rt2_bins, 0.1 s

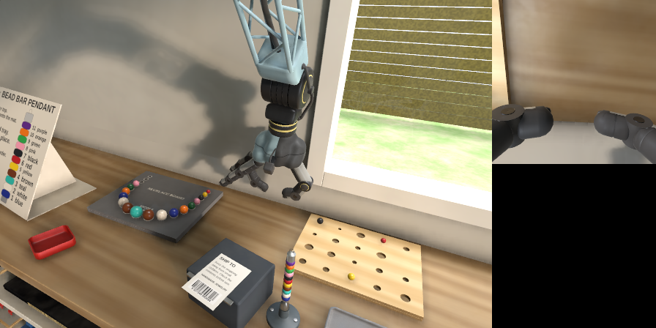R 875 -57 88, 15 8 -99, -12 99 6, 35, tips 0 -31 158, 30 125 157, 0 28 160, -30 125 157. Camera 277 -290 480, 79 42 -44, 48 -88 3

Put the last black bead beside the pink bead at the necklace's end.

0 133 112 125 129 125 126 196 128 128 128 128 128 128 128 128 128 128 128 128
